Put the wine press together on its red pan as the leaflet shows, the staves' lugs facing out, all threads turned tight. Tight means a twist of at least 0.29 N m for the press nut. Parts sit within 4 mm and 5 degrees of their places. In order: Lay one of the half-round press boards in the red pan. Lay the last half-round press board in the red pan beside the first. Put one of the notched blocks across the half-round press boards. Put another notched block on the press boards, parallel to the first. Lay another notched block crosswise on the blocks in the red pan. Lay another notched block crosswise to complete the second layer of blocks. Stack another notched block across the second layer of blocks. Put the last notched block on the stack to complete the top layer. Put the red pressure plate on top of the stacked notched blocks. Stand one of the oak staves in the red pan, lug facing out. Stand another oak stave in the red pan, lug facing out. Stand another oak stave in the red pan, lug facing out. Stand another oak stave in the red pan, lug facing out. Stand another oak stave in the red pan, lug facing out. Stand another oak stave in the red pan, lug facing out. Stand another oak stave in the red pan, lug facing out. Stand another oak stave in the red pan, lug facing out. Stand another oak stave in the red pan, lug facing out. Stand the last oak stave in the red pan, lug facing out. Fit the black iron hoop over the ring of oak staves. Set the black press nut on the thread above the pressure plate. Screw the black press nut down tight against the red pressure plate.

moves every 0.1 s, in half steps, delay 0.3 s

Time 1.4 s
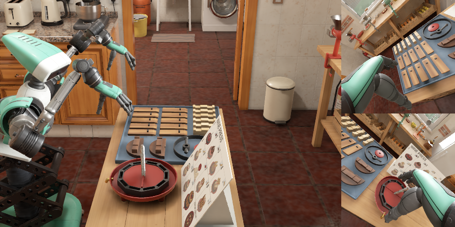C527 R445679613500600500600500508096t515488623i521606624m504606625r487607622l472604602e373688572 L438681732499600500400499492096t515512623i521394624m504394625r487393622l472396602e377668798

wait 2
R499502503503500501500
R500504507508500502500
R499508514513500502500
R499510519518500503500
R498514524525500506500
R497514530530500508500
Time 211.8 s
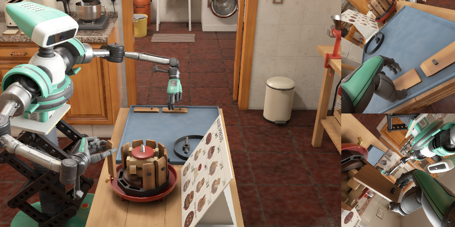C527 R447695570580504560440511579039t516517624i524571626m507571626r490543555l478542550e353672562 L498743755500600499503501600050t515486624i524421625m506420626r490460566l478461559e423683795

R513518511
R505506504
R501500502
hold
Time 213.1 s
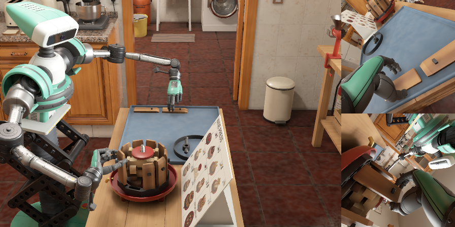C527 R454707576580497561439501580039t516517624i524571626m507571626r490543555l478542550e361682564 L499744754499600499505501600050t515486624i524421625m506420626r490460566l478461559e424684794

R500508500 L500510500
R500508500 L500510500
R500510500
R500510500 L499502498
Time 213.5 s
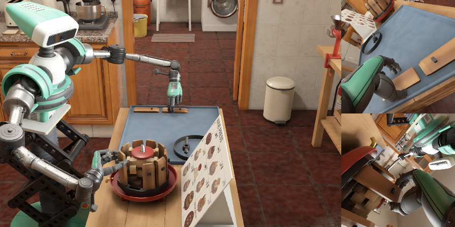C527 R455708577579496561439501580039t516517624i524571626m507571626r490543555l478542550e362683564 L499746754499600499505501600050t515486624i524421625m506420626r490460566l478461559e424685794

R498512501 Le502494499
R498512501 L500502500
R500512500 L500504500
R500512500 L498508501
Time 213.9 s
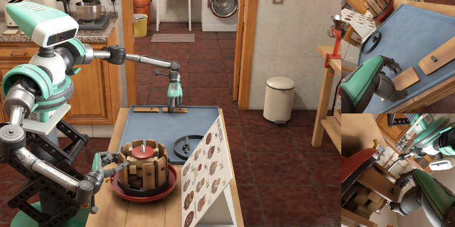C527 R455710577579496561439501580039t516517624i524571626m507571626r490543555l478542550e363684565 L499747754499600499505501600050t515486624i524421625m506420626r490460566l478461559e424685793

R500510500
R498510501
R498512501
R500510500 L500500500t499501500
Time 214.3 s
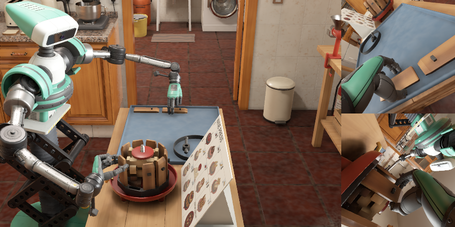C527 R455713577580496561439501580039t516517624i524571626m507571626r490543555l478542550e363685565 L498748754499600499505501600050t515485624i524421625m506420626r490460566l478461559e424685793

R500506500
R500500500
hold
hold
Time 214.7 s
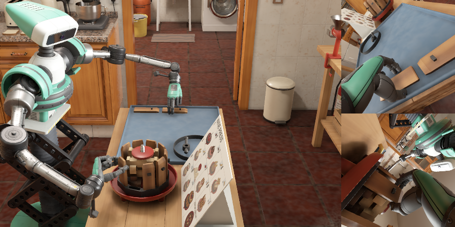C527 R455715577579495561439501580039t515517624i524571626m506571626r490543555l478542550e364686565 L498748754499600499505501600050t515485624i524421625m506420626r490460566l478461559e424685793

R500500500 Lt500502500
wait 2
Rt502516497i499492498m500493497 Lt500498500i500503500m500503499
R497500499t501505499i500497499m500497499 Lt500495500i500505500m500506500
Rt500499500i500501500m500501500 Li500505500m500505500
R497500499t500499500m500501500 Li500505500m500505500
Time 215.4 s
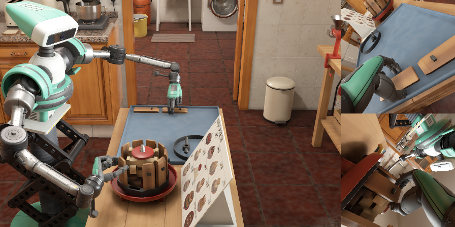C527 R455715577580496561439501580039t515517624i524571626m506571626r490543555l478542550e364686565 L498748754499600499505501600050t515485624i524421625m506420626r490460566l478461559e424685793

R498498497t500499500i500502500m500502500 Lt500501500i500501500m500501500
R495496496t500499500i500503500m500503500 Lt501488498i499505499m500506498r500500499l500500499
R488494491t500495500i500507500m500507500r500499502l500499501 Lt502474494i498511497m499511496r500500497l501500497
R477488484t500497500r500497503l501497503 L500498500t503466490i498515496m499515495
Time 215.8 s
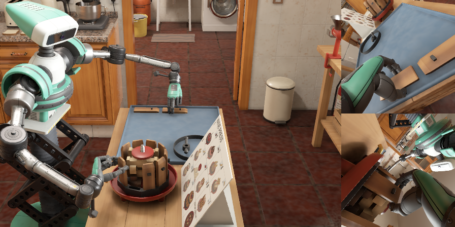C527 R454715577580496560440501580043t515515624i524572626m506572626r490543555l478542550e364686565 L499748754499600499505501600042t515483624i524426625m506426625r490460566l478461559e424685793

R472476477497504502500t501500500r500499505l500499504 L498488497t502469491m499514496r500500497l501499497
R477466476494508501500t500503500r500499504l501499503 L497478490t502470492i499515497r500500497
R501454490498516504500r500500506l501500505 L494468471502500496500t502473493i499514497l500500498
R526444508504522507500 L490464448504502491500t502476494i499512498m500512497r500500497l500500498
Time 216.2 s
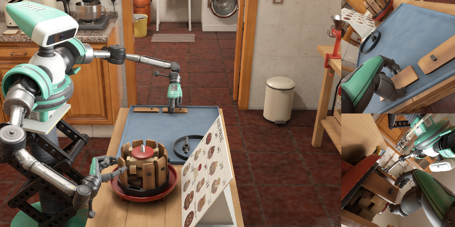C527 R452714575580496560440501580052t515511624i524578626m506578626r490541557l478540552e362684565 L499749754499600499505501600038t516480624i523427625m506427625r490460563l479461557e424685793

R544440528514532515500r500500504l500500504 L486460425508506482500t501479495i499510498m500510497l500500498
R550440542523540524500 L483460408512508470500t501482496i499509498m500509497r500499497l500499498
R549446552531544533500 L480462403517510458500t500484497i499508499m500508498l500499498
R544450555537546539500 L477466405520510451500t500486497m500507498e494480510
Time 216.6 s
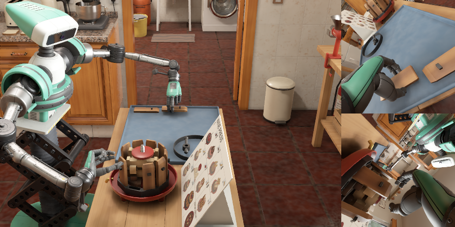C527 R452705572585499552448500585051t515514624i524579626m506579626r490541564l479539557e355677563 L498743748502600501505499600038t515481624i524427625m506427625r490460560l479460554e424683795

R541456557541546539500 L476470407519512449500i500507499r500499499l500499499e502482503
R542458559543544538500 L479470408517514446500l500499499
R540462560546540538500 L479474408517514446500r499499499
R540460560548536539500 L479474408516514444500t501483497i499508499m500508498r499499499
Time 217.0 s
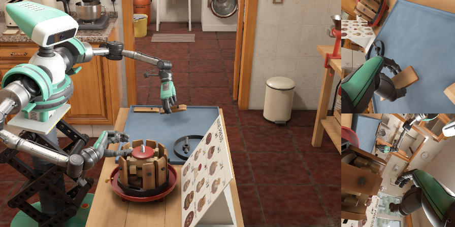C527 R462694581596513526478475594050t515514624i524579626m506579626r490541566l478539559e346666563 L496736729528595512510484598039t515481624i523427625m506427625r490459557l478459552e422680797

R537466559552534537500 L480476410516512444500i499509498r500499499
R535466560553530536500 L481478412514512445500m500509497r500499499
R534470561553526539500 L482478411513512444500
R534470561554524540500 L482478411513514444500
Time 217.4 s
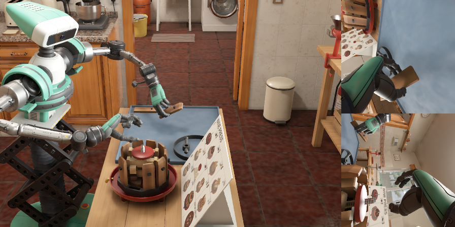C527 R470687593593536506516446583050t515514624i524579626m506579626r490541566l478539559e342660563 L493729710563575520510467594039t515481624i524427625m506427625r490458556l478458551e425679794

R531474561555522542500 L483478412511512443500
R530476559556518544500 L484480414511512443500e525532432
R527480558554516545500e573544501 L484480414510512441500e523530429
R524484558551514547500 L485478411508512442500
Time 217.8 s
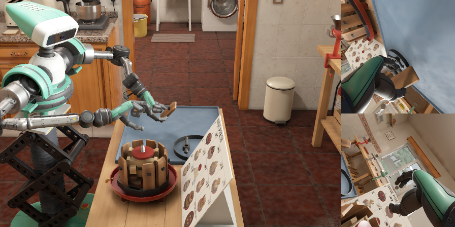C527 R476682606580560506548430553050t515514624i524579626m506579626r490541566l478539559e347665562 L491723692588543519503455589039t515481624i524428625m507427625r490457556l478458551e432685784

R523492563548508551500 L483478408506512448500
R521498567546504552500 L485474407504510456500
R519510572541500550500 L488474417502508468500
R516524572533496545500 L490472432502504480500e510500434
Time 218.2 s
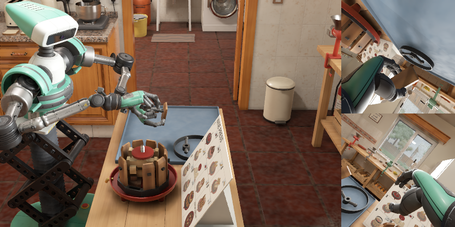C527 R481679618558578524575438520050t515514624i524579626m506579626r490541566l478539559e361675563 L489717673599503513491450586039t515481624i524428625m507427625r490457556l478458551e437691769

R513528557521494532500 L492476451t502482497i499508499m499508498
R508526537510496517500 L493482469501502497500
R503516517504498507500 L496490486
hold
